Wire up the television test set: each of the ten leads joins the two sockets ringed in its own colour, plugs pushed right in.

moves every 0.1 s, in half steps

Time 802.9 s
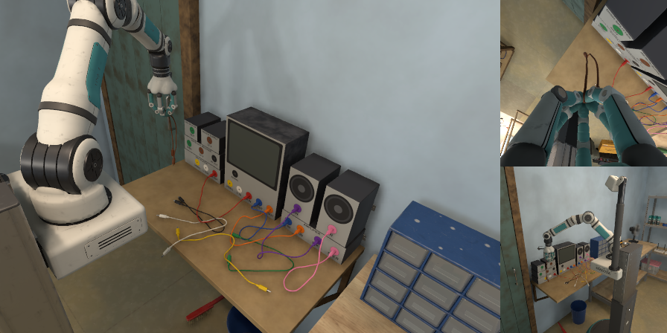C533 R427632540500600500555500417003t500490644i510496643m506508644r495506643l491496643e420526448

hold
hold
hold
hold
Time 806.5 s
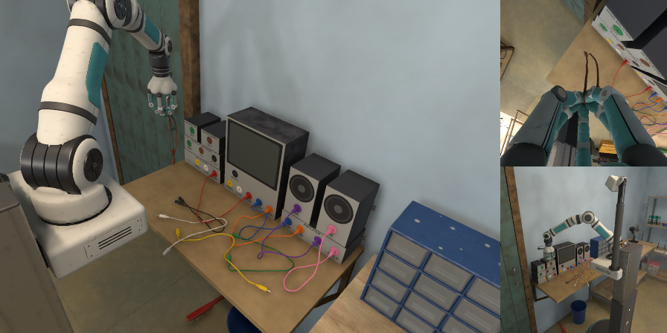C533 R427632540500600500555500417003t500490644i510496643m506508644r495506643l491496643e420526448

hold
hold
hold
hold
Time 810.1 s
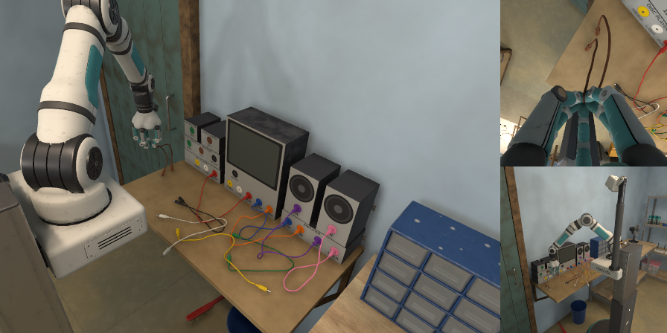C533 R412663527500600500549500413003t500490644i510496643m506508644r495506643l491496643e414530452

R477548456500506500500
R477548456
R478550457500504500500
R478550460500504500500
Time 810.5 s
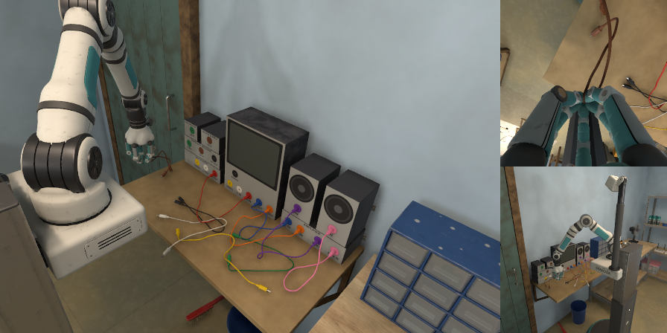C533 R407674518500600500546500411003t500490644i510496643m506508644r495506643l491496643e411532453

R478552460500504500500
R478554460500504500500
R480552461501504501500
R480554461501504501500
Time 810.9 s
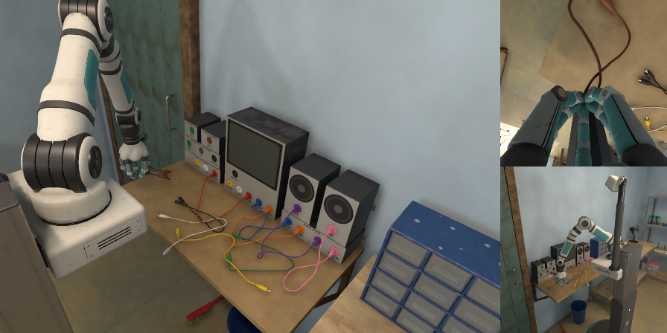C533 R402687510500600500543500410003t500490644i510496643m506508644r495506643l491496643e408536457

R481554463500504500500
R482556464500504500500
R484556466
R485554467500502500500
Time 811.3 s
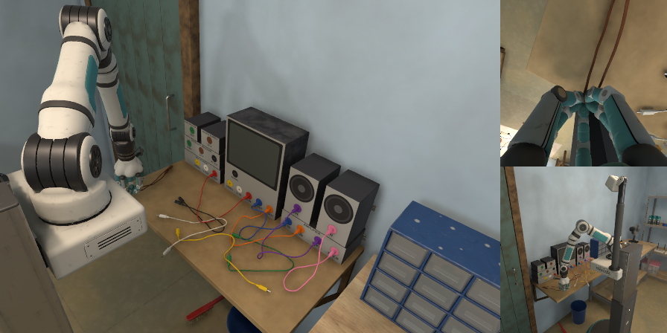C533 R398700502500600500541500409003t500490644i510496643m506508644r495506643l491496643e405542461

R489546477
R495536486
R499524493
R500510497
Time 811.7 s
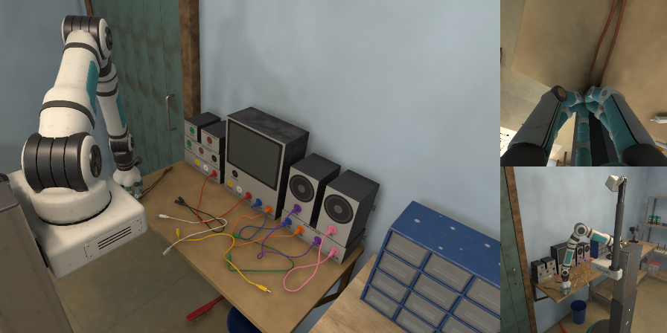C533 R397707500500600499541499409003t500490644i510496643m506508644r495506643l491496643e403549464

R500502497
hold
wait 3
R499496499i489505493m493490493
R500494500t500504498i493504496m496494496r505494496l507503496
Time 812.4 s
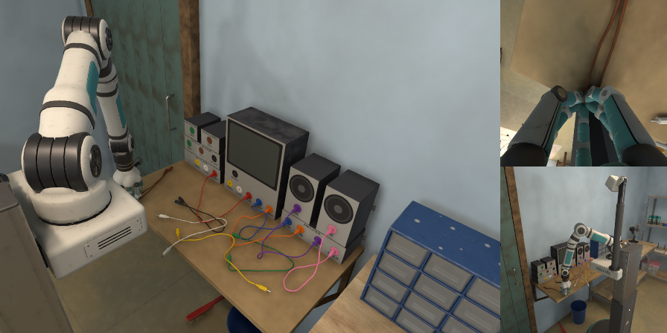C533 R397707500500600500541500409003t500490644i510496643m506508644r495506643l491496643e403549464

Rt500495501i503500500m502502500r498503500l497500500
R504498499t500487503i512497503m508511503r491512503l487496503
R506498500t500483503i517496503m511515503r489515503l484495503
R506496503i516496502m511514502
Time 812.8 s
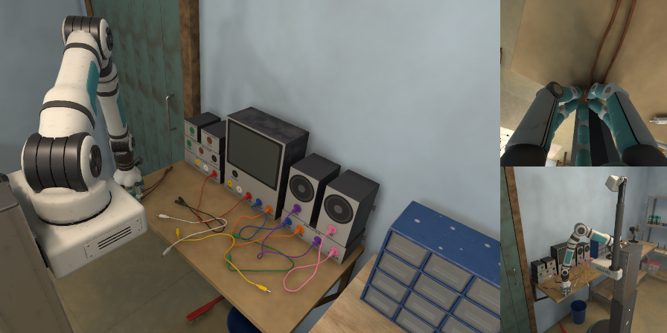C533 R398707501500600500541500409025t500478646i519493646m512517646r488515646l481494646e403549465

R506488503t500494500i508498501m505507501r495507501
R504476501i502499500m501502500
R503458497m499499500
R501438496t500502500i498500500m499498500r501499500l501501500
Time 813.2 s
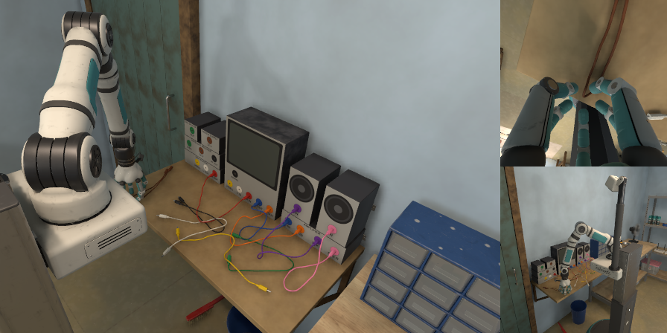C533 R399702502500600500540500409040t500472646i527491647m517523647r484522647l474491647e404545462

R500414497t500502500i497501499m498497499r503497499l504502499
R500404497t500508497i489504495m493490495r508490495l512504495
R500436497t500501500i500501500m500499500r501499500l501500500
R500478497t500498500i501500501m501501501r498502501l497499501
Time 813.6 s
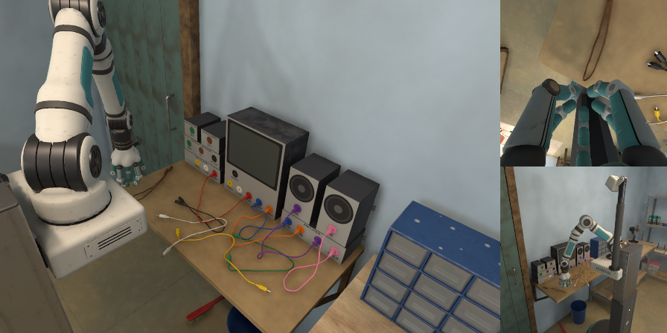C533 R399685501500600500541500409026t500478645i521493644m512517644r488516644l481494644e406532453

hold
Rt500498501
hold
hold
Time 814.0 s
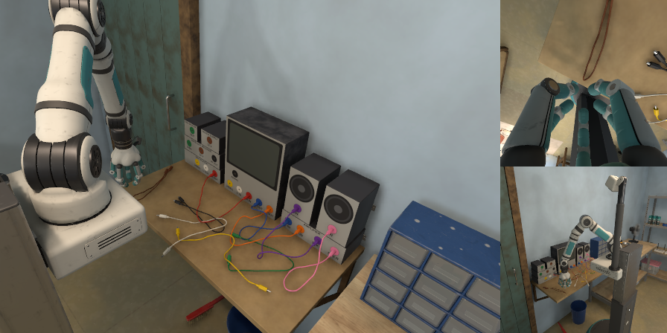C533 R399685502500600500541500409036t500474647i524492646m515520646r485521646l476492646e405532453

R507496502501500501500t500503500i498500500m498498500r502498500l503501500
R517494509503498500500t500503499i498500499m498498499r502498499l503501499
R534490520504488501500t500509496i489504495m493490495r507490495l512504495
R548488526506476503500t500502500i499501500m499499500r501499500l501501500
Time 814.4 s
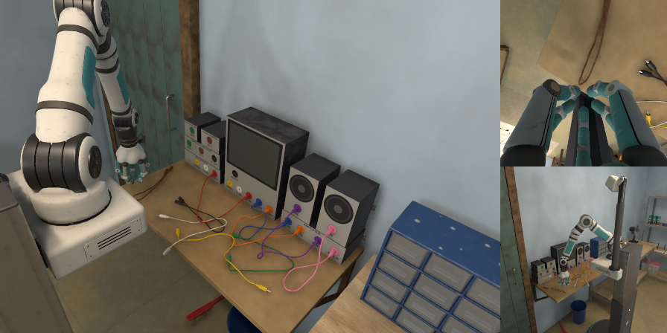C533 R404683505499600502546502411023t500480645i519494644m511515644r489515644l482494644e408532453

R556488518507464502500t500504499i495502498m497495498r503495498l506502498
R555492508507454502500t500510496i487504494m492489493r508489493l513504493
R548496498504450501500t500498501i503499502m502503502r498502502l497499502
R543498490503448500500i506498504m504506504r496506504
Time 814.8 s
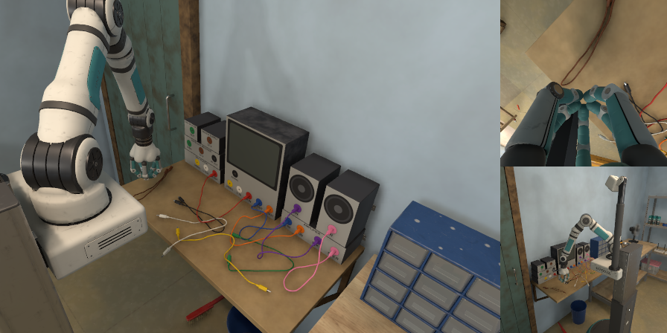C533 R415682507496600505574506433016t500483644i515495643m509512643r491512643l486495643e416531453

R538500485503448500500
R536500482503448500500
R534502478503448500500
R533504477503448500500
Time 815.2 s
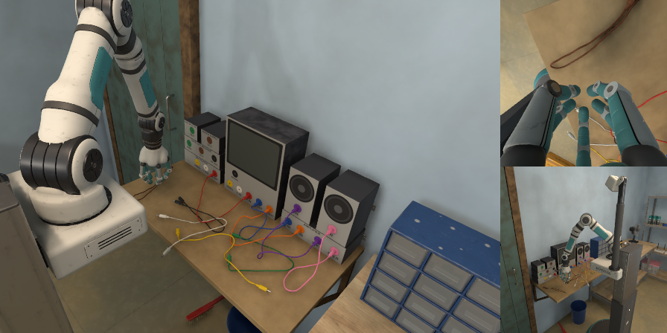C533 R423683503494600505594507467028t500478646i521493647m513518647r487518647l479493647e421531452

R532504475503448500500
R530504474504448501500
R529506472504448501500
R530506471503448500500
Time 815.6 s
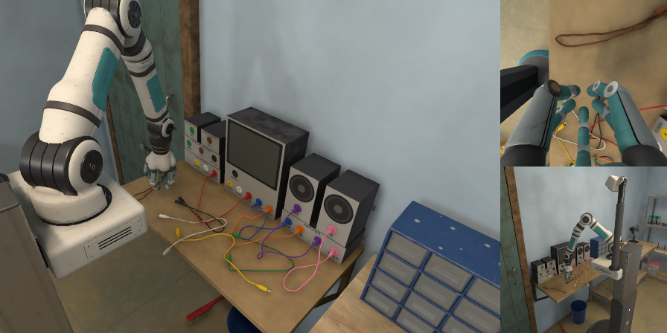C533 R430685498491600505599508506029t500478646i521493647m513518647r487518647l479493647e426531451

R529506472504446499500
R527508471506446500500
R527510471506448500500
R527510471504448499500
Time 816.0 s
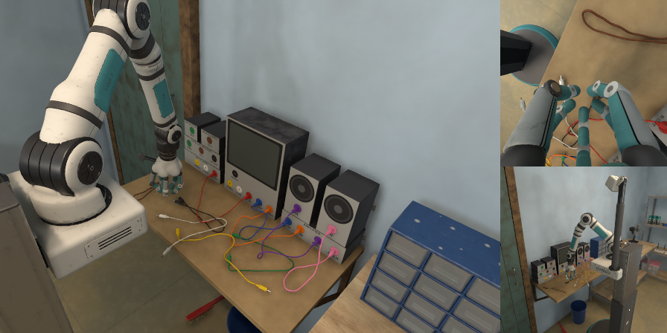C533 R436687493490599505589507545029t500478646i521493647m513518647r487518647l479493647e432531450

R526512472504448499500
R523514472504448501500
R522516474504448501500
R520520475506450500500
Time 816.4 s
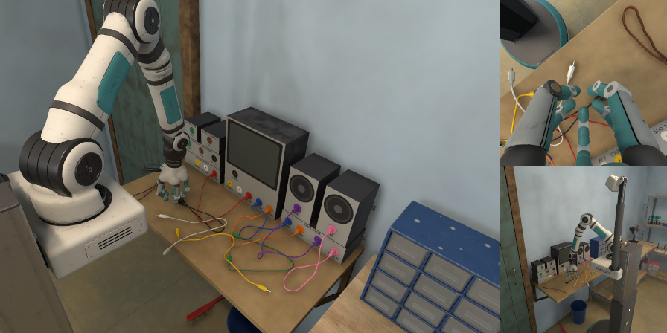C533 R441691487488599504565505576029t500478646i521493647m513518647r487518647l479493647e437533451

R515522480506458500500
R509520486503468500500
R504514490500480500500
R500508494500490500500
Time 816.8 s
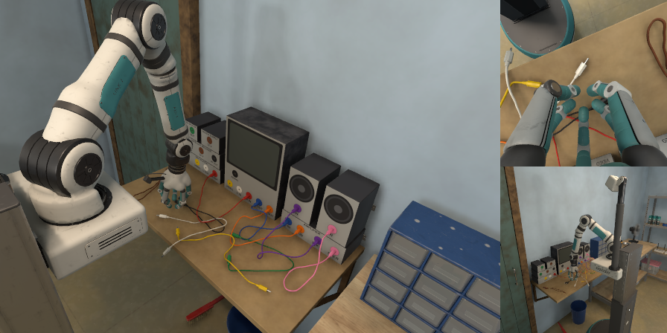C533 R443695485487599502547504588029t500478646i521493647m513518647r487518647l479493647e440536452

hold
R500500497
hold
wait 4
R493498493
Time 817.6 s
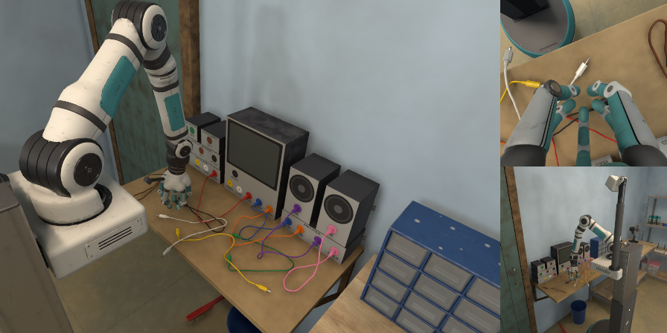C533 R443695485487599502547504588029t500478646i521493647m513518647r487518647l479493647e440537453

R485500487
R480504485
R479508487
R478512485
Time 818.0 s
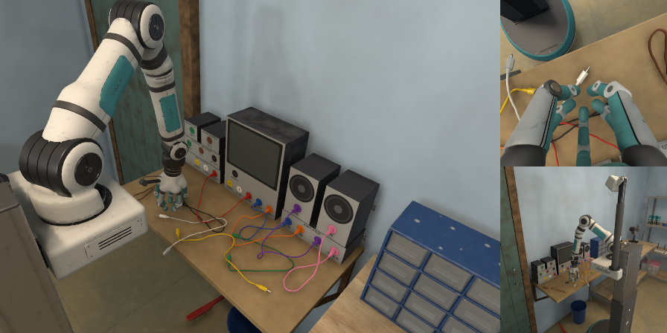C533 R439696483487599502547504588029t500478646i521493647m513518647r487518647l479493647e438537454

R478512485
R480514488501502501500
R485518490
R490522490
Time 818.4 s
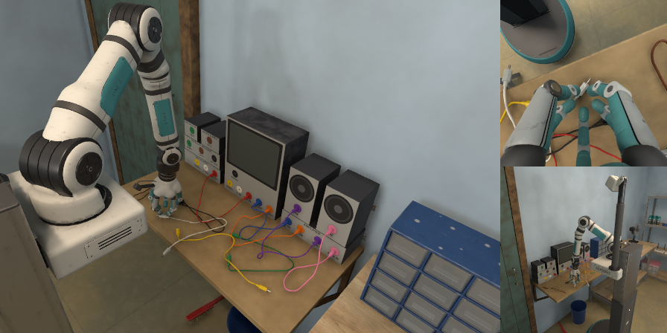C533 R435700480486599503547504588029t500478646i521493647m513518647r487518647l479493647e437539456

R494522494
R497520497
R500518497
R500514497
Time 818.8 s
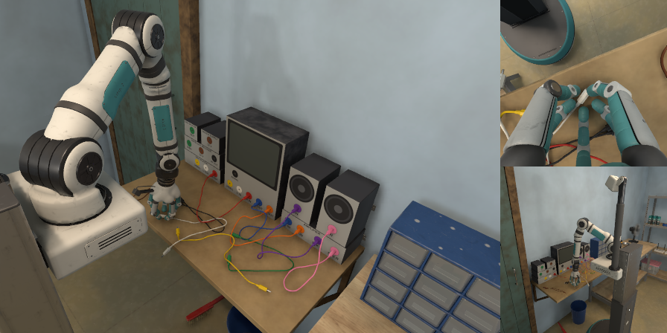C533 R434705480486599503547504588029t500478646i521493647m513518647r487518647l479493647e437543459

R500512497
R500506497
hold
Rt500503500m498497500r502497500l503501500
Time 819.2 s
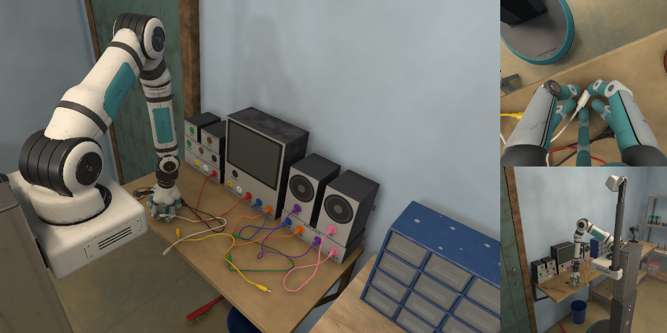C533 R434706480486599503547504588028t500478646i523493647m513518647r487518647l479493646e437544459

Rt500504500m497496500r503496500l505501500
Rt500505500m497496500l505502500
Rt500505500m497495500r503496500l505502500
Rt500504500m497495500r503496500l505502500
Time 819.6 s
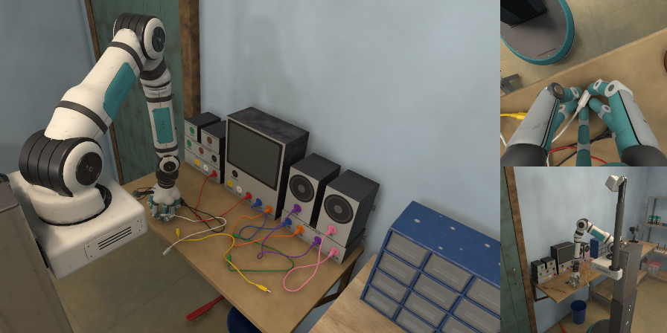C533 R434707480486599503547504588019t500483646i523492647m510514647r490514647l484495647e437545459

Rt500504500m497495500r503496500l500500499
Rt500505500m496495499r500500499l499500499
Rm499499499r499500499
Rt500506496i487504494m493491493r507490494l512504494
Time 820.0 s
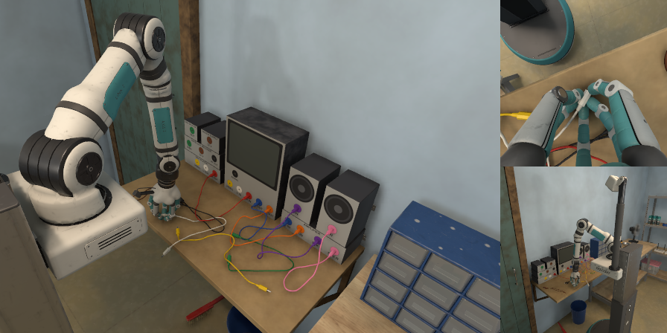C533 R434707480486599503547504588013t500486647i524492647m508511648r490514647l483494646e437544459

Rt500514490i477508487m487482485r514480486l523508487
Rt500519486i469510480m483475478r519474478l529510480
R500502497r518476479l527510481
Rr516476480
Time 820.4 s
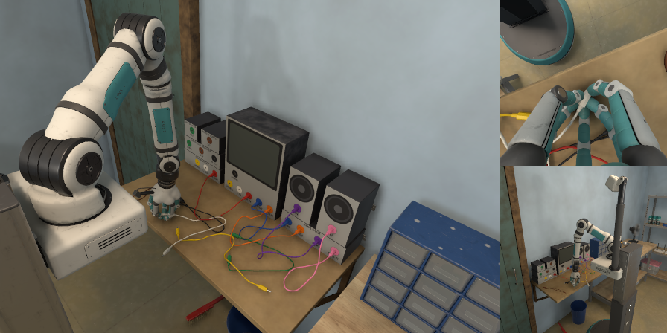C533 R434707480486599503547504588009t500488645i523493646m507510646r493512646l487495645e437545460

Ri471509481
hold
hold
R499500499
R496496499
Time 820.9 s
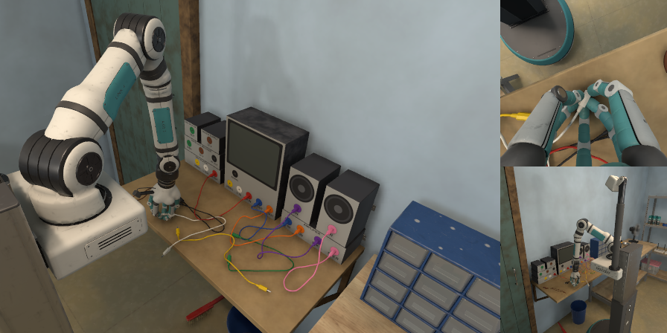C533 R434707480486599503547504588009t500488645i522493646m507510646r493512646l487495645e437545460

R492492500497500494500i471510482m485476479l525511481
R487488501495500491500
R484488501496500490500i477508486l525512481
R486486503497500489500t500513492i484505492m488481486r510482488l518510488
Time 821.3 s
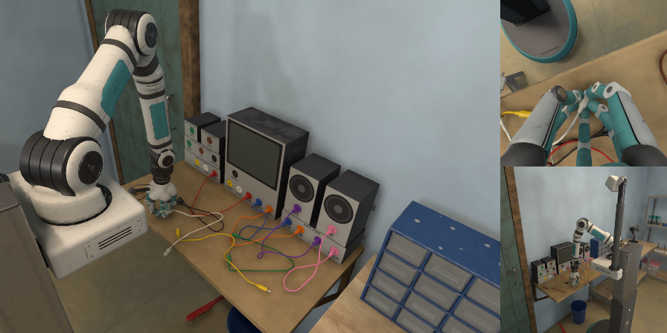C533 R431704481492600500548504588008t500488645i518495645m507509646r494511645l489495645e433543460

R487484501499500487500i486505493m489482487r509484489l516510489
R484484504500502489500m489482486
R476480507500506492500m489481486r509483488
R467472512500508494500
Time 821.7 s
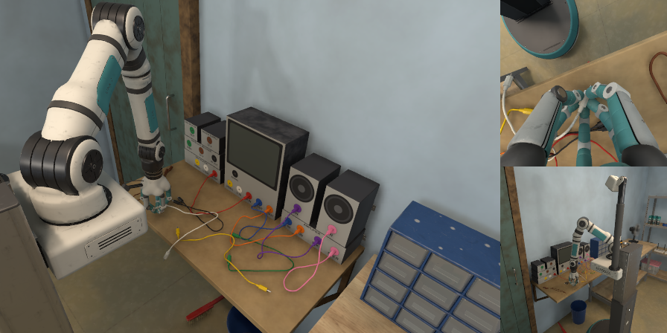C533 R427700483499600500550501587009t500488645i518494645m507510646r494511646l488495645e425539459

R457468519501512496500
R447470523501516499500
R443474527501516501500r508483488l516511488
R443478530499516501500
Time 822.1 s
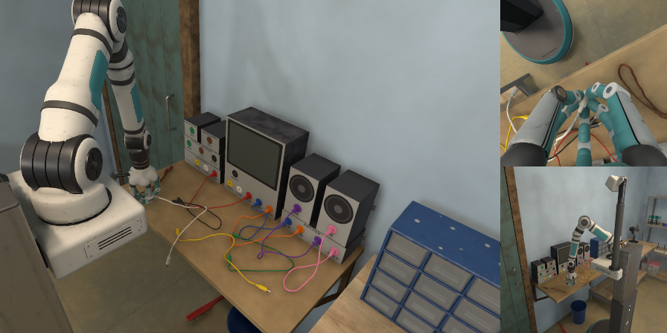C533 R415695489500600500559500581009t500488645i518494645m507510646r494511646l488496645e416535456

R444482534500518500500
R444484534501516501500
R443486533501514501500
R443488536500514500500
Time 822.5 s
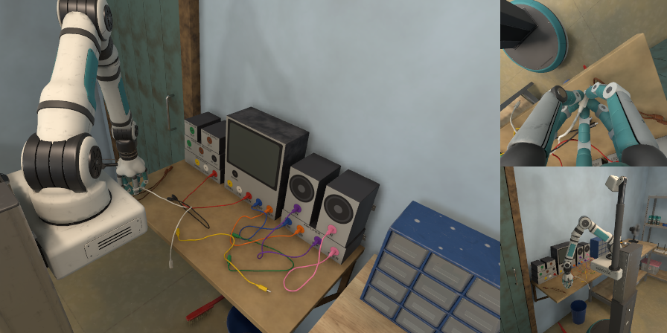C533 R402692497500600500569500573009t500488645i518494645m507510646r494511646l488496645e408535456

R444490537500510500500
R446490539501506501500
R448492539501504501500i487505493m488481485r507482488l516512488
R450492537
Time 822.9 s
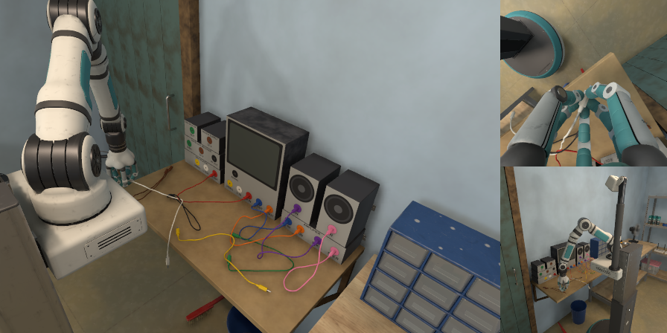C533 R390690506500600500572500570009t500488645i518495645m507510646r494511646l488496645e401537457

R457492533
R468494525
R481496512
R490496504
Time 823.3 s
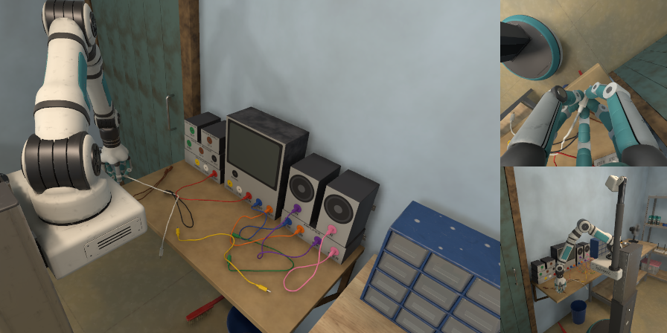C533 R384689511500600500572500570009t500488645i518495645m507510646r494511646l488496645e398540458

hold
Ri488505493l516513487
hold
hold
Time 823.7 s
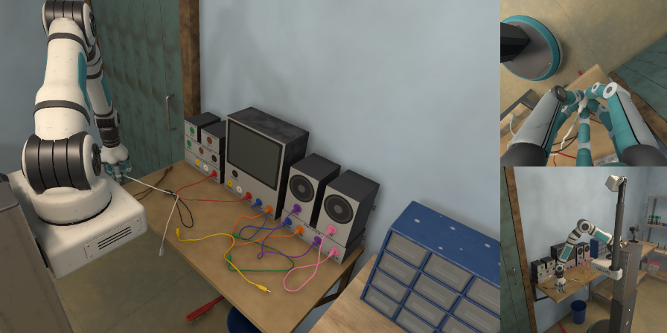C533 R384689511500600501572500570009t500488645i518495645m507510646r494511646l488496645e397540458

hold
hold
hold
Ri489505494m489480485r506481488l516513487
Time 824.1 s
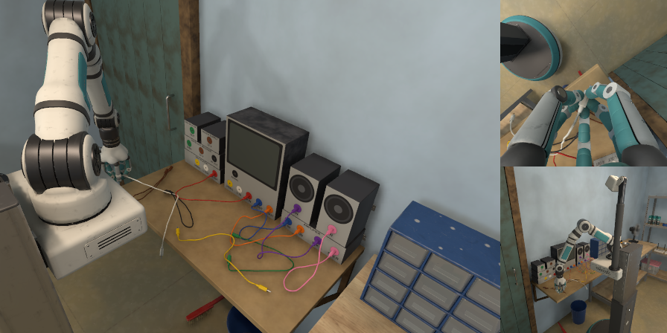C533 R384689511500600501572500570009t500488645i518495645m507510646r494511646l488496645e397540458

hold
hold
hold
hold
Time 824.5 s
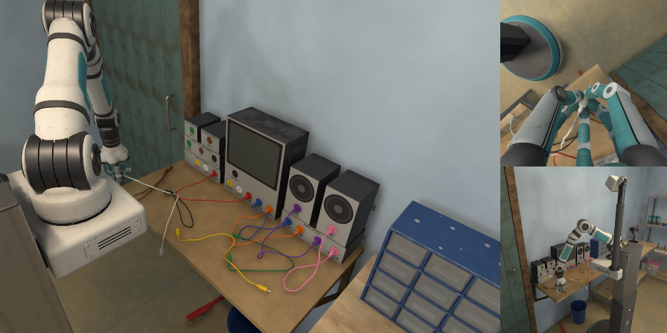C533 R384689511500600501572500570009t500488645i518495645m507510646r494511646l488496645e397540458

hold
hold
hold
R499498501
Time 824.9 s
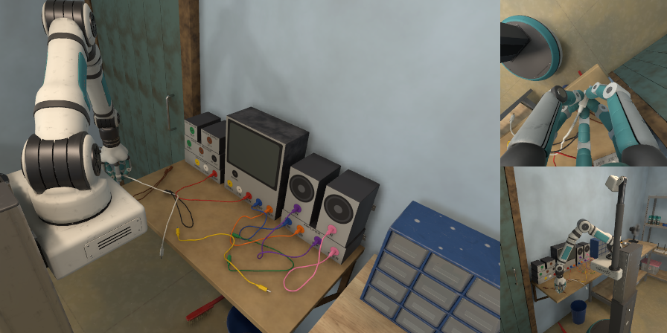C533 R384689511500600501572500570009t500488645i518495645m507510646r494511646l488496645e397540458

R496498504499500499500t500514491i490505495m488480484l516514487
R493496507
R493496507
R493498507
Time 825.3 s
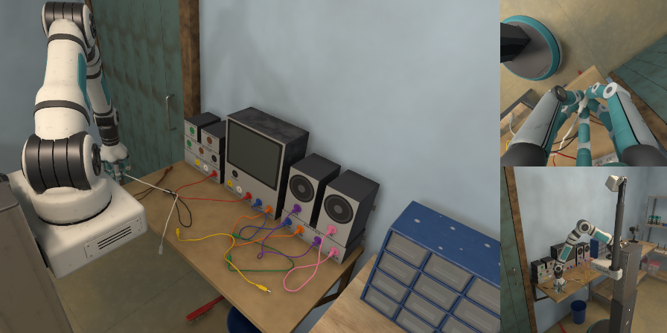C533 R383689513500600500572500570009t500488645i518495645m507510646r494511646l488496645e397541458

R494498506
R494496506
R493496507
R493496507
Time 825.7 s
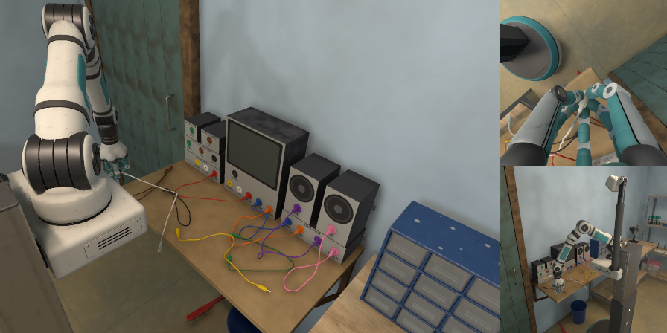C533 R381689515500600500572500570009t500488645i518495645m507510646r494511646l488496645e396542459

R493496507
R493496507
R494496506500502500500
R494498506r505480488l516515486
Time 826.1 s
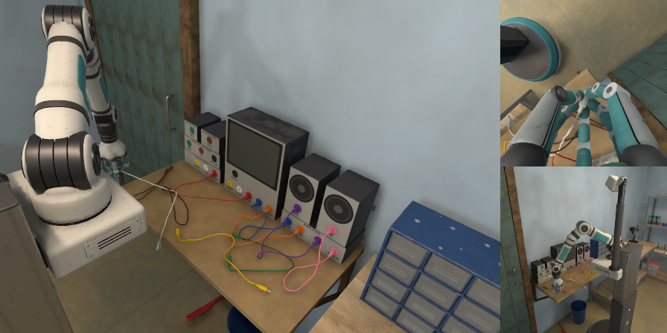C533 R380689517500600500572500569009t500488645i518495645m507510646r494511646l488496645e395543459

R494498506
R493496507
R493496507
R494498506
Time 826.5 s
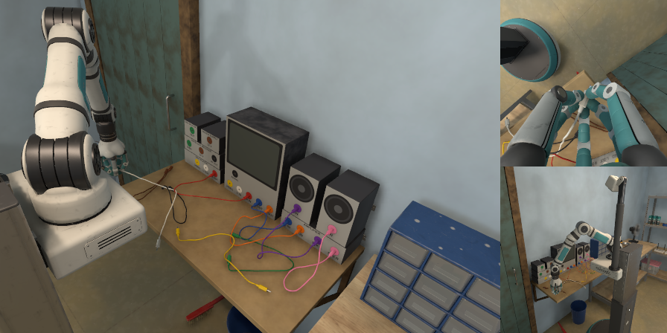C533 R378689519500600500572500569009t500488645i518495645m507510646r493511646l488497645e395544460

R494496506i491504496m488479484
R494496508
R493496507
R493496507
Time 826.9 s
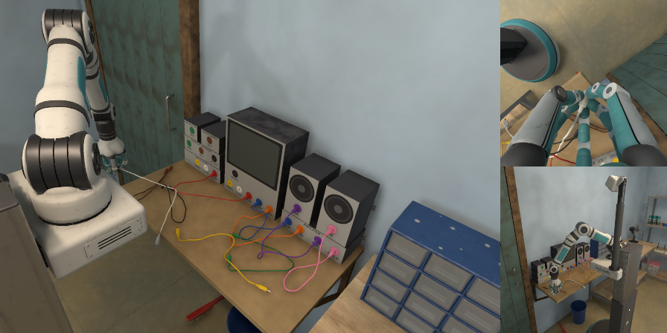C533 R377688521500600500572500569009t500488645i518495645m507510646r493511646l488497645e394545460

R493496507
R493498507
R494498506
R494496506
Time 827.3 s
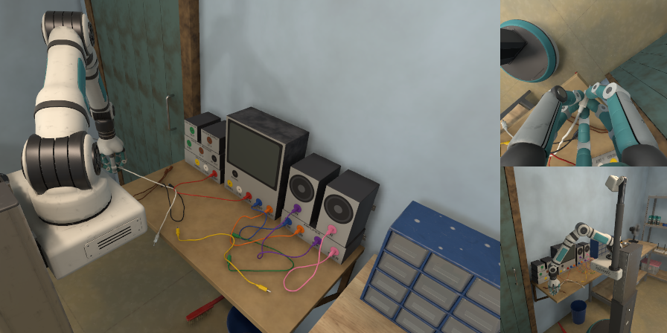C533 R376688523500600500572500569009t500488645i518495645m507510646r493511646l488497645e394546461

R493496507
R493496507
R493496507
R494496506
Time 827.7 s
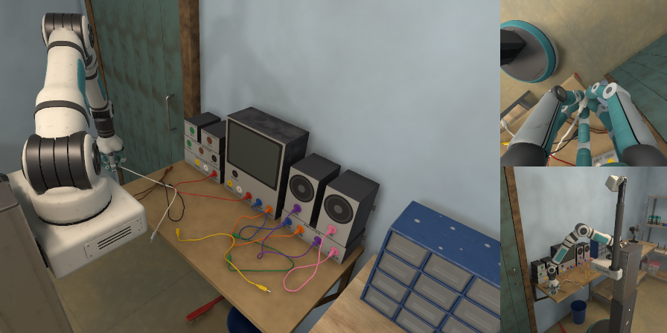C533 R374688525500600500572500569009t500488645i518495645m507510646r493511646l488497645e393547461

R496498501
hold
hold
hold
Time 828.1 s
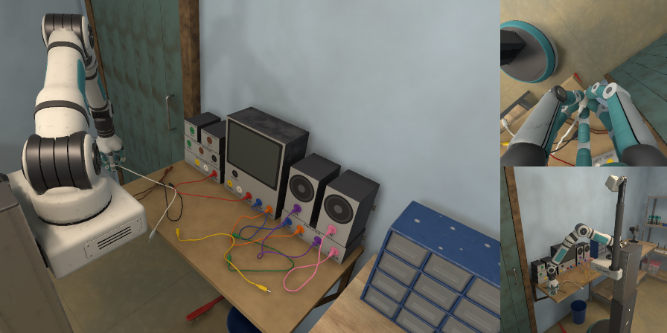C533 R374688526500600500572500569009t500488645i518495645m507510646r493511646l488497645e393548462

hold
hold
R497496500m487479483l516516486
R491496503
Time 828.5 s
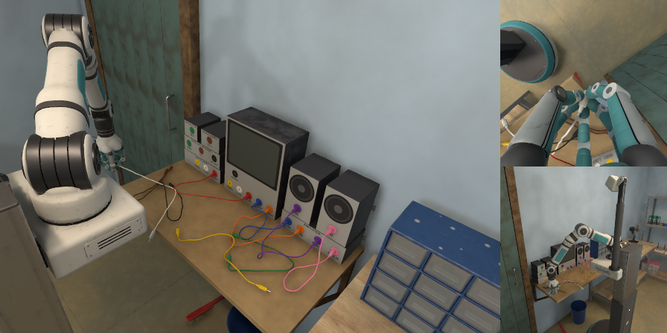C533 R373688526500600500572500569009t500488645i518495645m507510646r493511646l488497645e393548462

R480496508
R470494515
R463494522
R457494525t500516489i489505494m486477480r507477485l519516483
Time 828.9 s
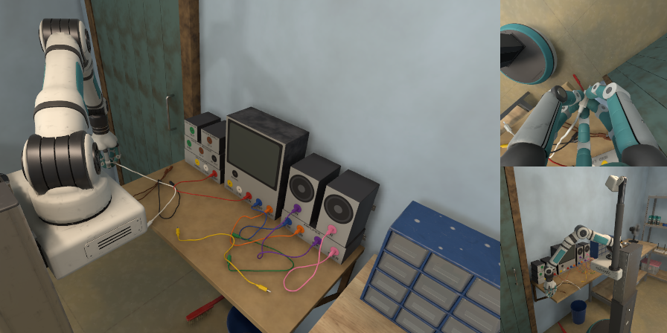C533 R366687530500600500572500569009t500488645i518495645m507510646r493511646l488497645e390551462

R454494525t500514491i491504495m487479482r505479487l517515486
R454492525m488478482r512485487l515510488
R454494522m488478483r512485488l518501490
R454494525
